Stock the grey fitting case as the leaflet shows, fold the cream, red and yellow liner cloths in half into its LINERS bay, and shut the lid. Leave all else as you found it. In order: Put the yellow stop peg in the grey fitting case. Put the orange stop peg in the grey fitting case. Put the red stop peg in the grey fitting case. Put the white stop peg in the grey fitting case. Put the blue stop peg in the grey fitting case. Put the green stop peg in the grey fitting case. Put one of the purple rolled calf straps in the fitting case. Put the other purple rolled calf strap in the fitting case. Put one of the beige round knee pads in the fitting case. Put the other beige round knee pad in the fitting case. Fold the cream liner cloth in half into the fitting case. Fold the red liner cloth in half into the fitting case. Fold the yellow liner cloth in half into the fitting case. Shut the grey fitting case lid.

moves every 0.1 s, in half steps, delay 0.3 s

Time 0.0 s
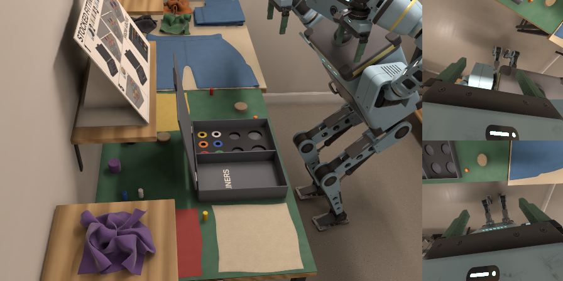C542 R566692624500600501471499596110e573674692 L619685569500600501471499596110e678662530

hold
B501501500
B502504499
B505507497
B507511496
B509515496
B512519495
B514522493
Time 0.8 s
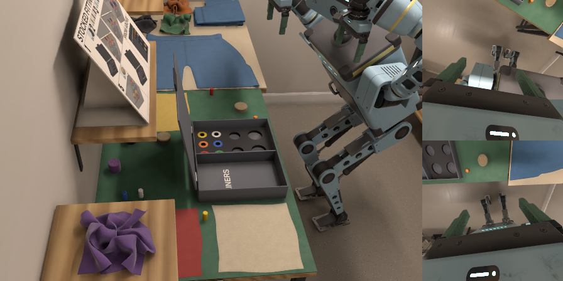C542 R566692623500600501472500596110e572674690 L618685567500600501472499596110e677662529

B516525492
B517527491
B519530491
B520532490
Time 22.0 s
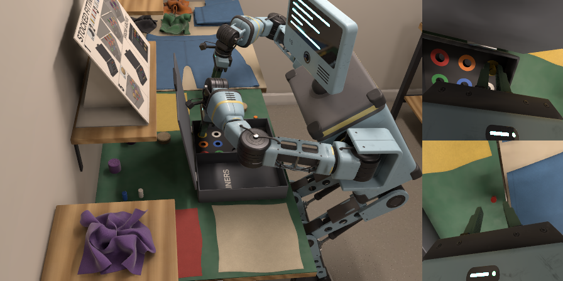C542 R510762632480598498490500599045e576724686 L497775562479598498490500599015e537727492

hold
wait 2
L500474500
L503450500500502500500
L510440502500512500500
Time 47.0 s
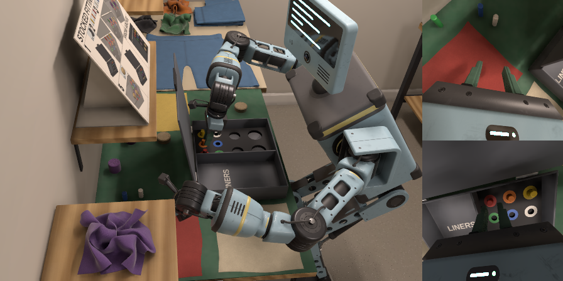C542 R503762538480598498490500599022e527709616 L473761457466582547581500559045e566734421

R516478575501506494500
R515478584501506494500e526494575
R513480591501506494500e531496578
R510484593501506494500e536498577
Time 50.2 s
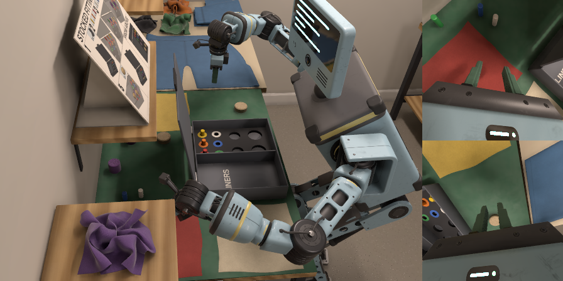C542 R510748614495600500504500600022e564714667 L473761457466582546581500559045e564735411

R475500492500490500500 L524500482500490500500 B499516477
R475498492500492500500 L525500479502492499500 B499516477
R474500491500492500500 L525500479502492499500 B499516478
R474502491500490500500 L523500481500492500500 B500516478
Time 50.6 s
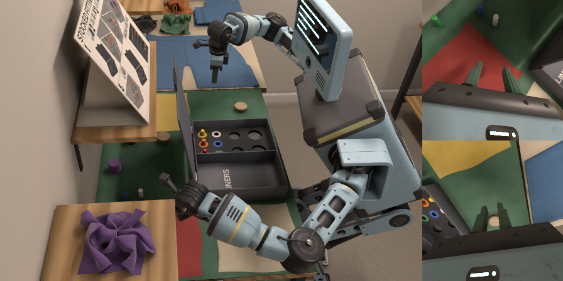C542 R509748614495600500503500600022e569712662 L473761457466582546581500559045e562735405

R475500492500490500500 L523500481500492500500 B500516478
R476500494500492500500 L521500482500492500500 B499515479
R478500492500494500500 L520500483500492500500 B499514480
R479500494500494500500 L521500485500492500500 B499513481
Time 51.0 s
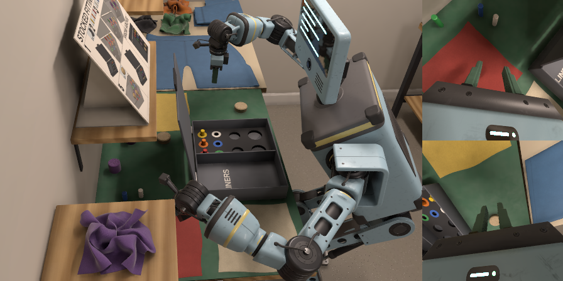C542 R509748613495600500503500600022e574712656 L473761456466582547581500559045e559735398

R479502494500492500500 L518500485500492500500 B500512483
R482502494500494500500 L515500487500494500500 B500511485
R486500496501494502500 L512500490500496500500 B499509487
R489498496 L514500491500496500500 B499508488
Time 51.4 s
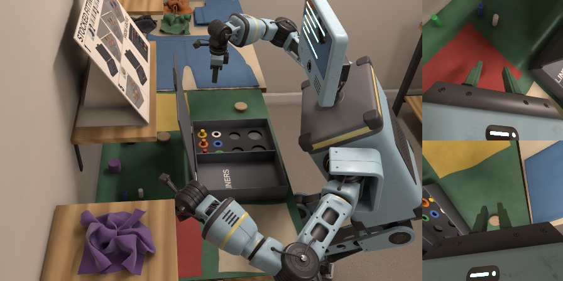C542 R509748613495600500504500600022e578712651 L473761457466582546581500559045e556734393

R490498498498496501500 L512498493500496500500 B500507490
R490500498 L508500494 B500505493
R493502498500498500500 L503500495500498500500 B500503495
B500502497
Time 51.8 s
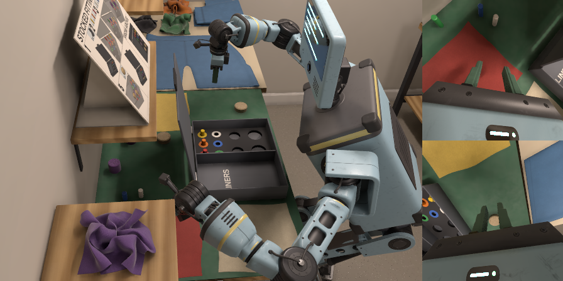C542 R510748614495600501504500600022e580712647 L474761457466582547581500559045e554734390

hold
L500502500
hold
hold
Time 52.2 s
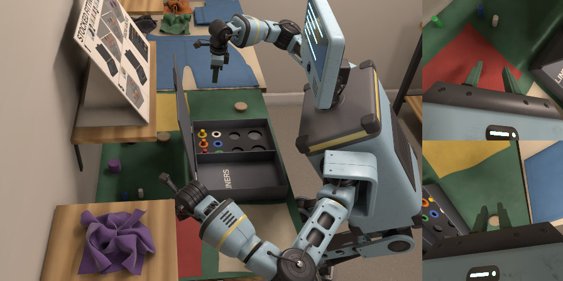C542 R510748614495600500504500600022e581712646 L473760457466582547581500559045e553734388

hold
L487504516499500498495
L473506533495498497500
L462508545493498495500
L455510553492498494500
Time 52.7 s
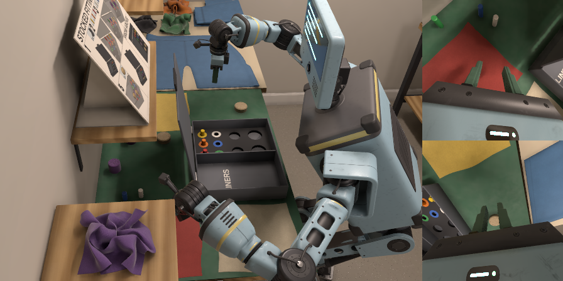C542 R510748614495600500504500600022e581712646 L473761457466582547581500558045e553734388

L451512559492498494500
L446512563489498493500
L449512561489498493500
L454510557491496495500e450490571
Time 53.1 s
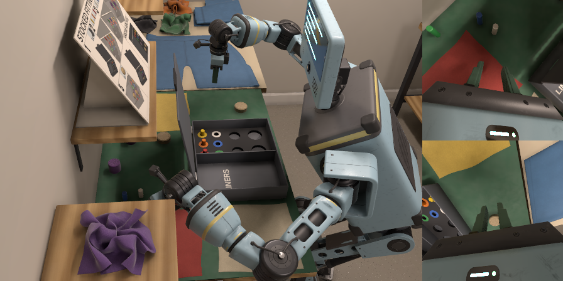C542 R510748614495600500504500600022e581712646 L465763466469585543581500559040e542735397

L460510546493496495500e463488559
L470506536495498497500
L483504520
hold
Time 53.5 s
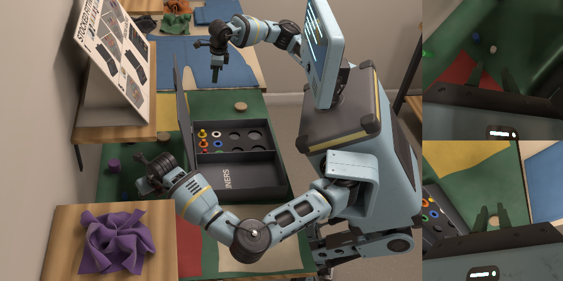C542 R510748614495600500504500600022e581712646 L454765479473589536579500561040e528734414

L500500500
hold
hold
hold
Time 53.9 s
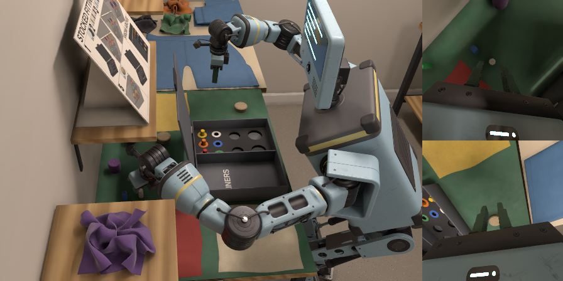C542 R510748614495600500504500600022e581712646 L450766484474591533579500561040e524733421

L495512504
L492524509
L490532513
L489536515
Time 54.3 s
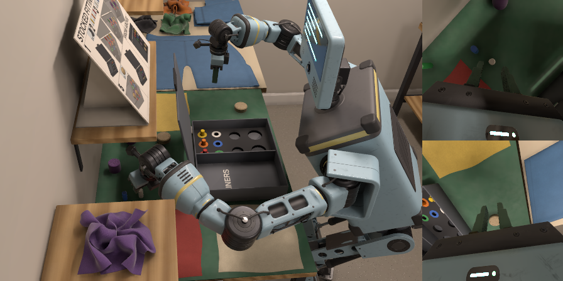C542 R510748614495600500504500600022e581712646 L450766484474591533579500561040e524733421

L490534513
L492526509
L495514507
L498506501
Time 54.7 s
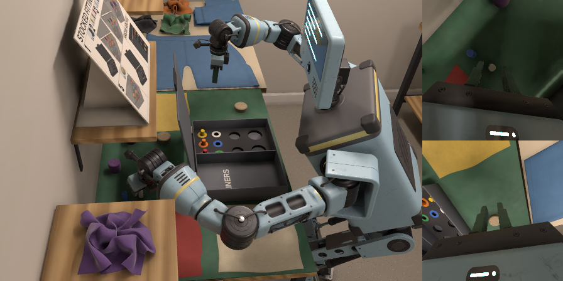C542 R510748614495600500504500600022e581712646 L448774487474591533579500561040e523736423

hold
hold
hold
L500500500500500500495
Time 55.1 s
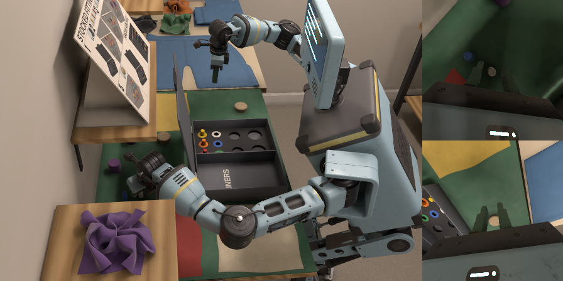C542 R510748614495600500504500600022e581712646 L447776488474591533579500561040e523738425

hold
L500500500500500500495
hold
L500500500500500500495
hold
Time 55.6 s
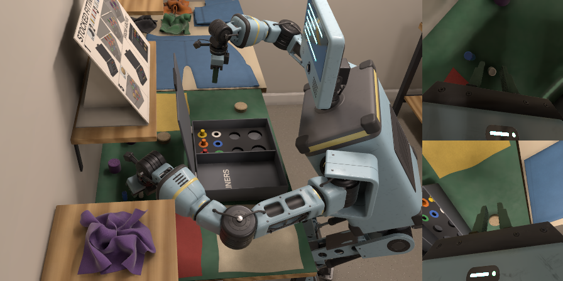C542 R510748614495600500504500600022e581712646 L447776488474591533579500561035e523738425

L500500500500500500495
hold
L500500500500500500495
hold
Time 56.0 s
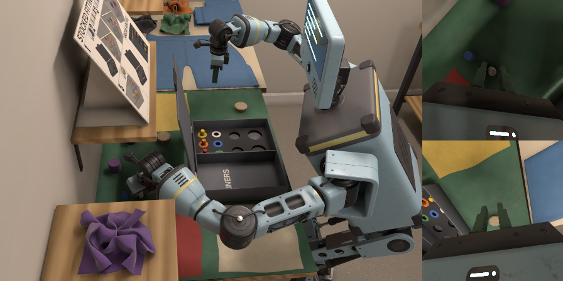C542 R510748614495600500504500600022e581712646 L447776488474591533579500561026e523738425

L500500500500500500495
hold
L500500500500500500495
hold
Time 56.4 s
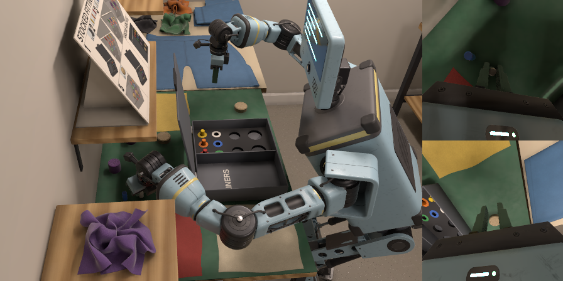C542 R510748614495600500504500600022e581712646 L447776488474591533579500561016e523738425

hold
L506480492500500500504
L512462483
L515462477500498500500
L517476473500496500500
L521482466500496500500
